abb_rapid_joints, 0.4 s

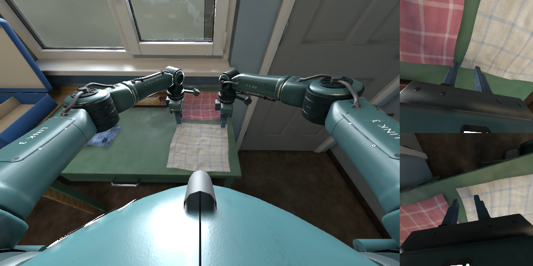R joints 84 12 -105 51 -82 76 -49, 581 -109 788, -5 0 -100, -100 5 5, 35. L joints 78 6 -90 38 85 -82 -60, 602 99 789, -5 0 -100, -100 4 5, 36. Torso joints 343. Base. Head 0 50. Camera 107 0 1267, 65 0 -76, 0 -100 0
T_ROB_R: MoveAbsJ [83.6,12.0,-105.0,50.9,-82.5,75.7,-48.6], vmax, fine, tool0;
T_ROB_R: g_MoveTo 35.5;
T_ROB_L: MoveAbsJ [77.7,5.9,-89.7,38.0,84.7,-82.3,-60.0], vmax, fine, tool0;
T_ROB_L: g_MoveTo 36.0;
Set_torso [343.3];
Set_base [0.0,0.0,0.0];
Set_head [0.1,49.8];

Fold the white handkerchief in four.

T_ROB_R: MoveAbsJ [83.1,11.9,-105.1,50.3,-82.6,75.3,-49.6], vmax, fine, tool0;
T_ROB_L: MoveAbsJ [77.2,5.7,-89.8,38.4,84.4,-81.9,-60.7], vmax, fine, tool0;
Set_base [0.0,0.2,0.0];
